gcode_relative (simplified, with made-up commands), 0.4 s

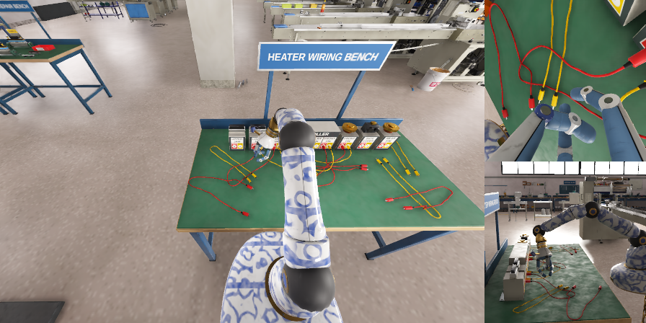R 605 79 78, -18 44 -88, 33 -82 -47, 26, tips 0 29 102, 15 9 146, -15 8 146. Base. Head 0 49. Camera 19 151 711, 66 0 -75, 0 -100 0

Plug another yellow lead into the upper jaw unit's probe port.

G91 G1 X-17.8 Y12.1 Z0.2 A0.0 B0.4 C36.4 S26.3
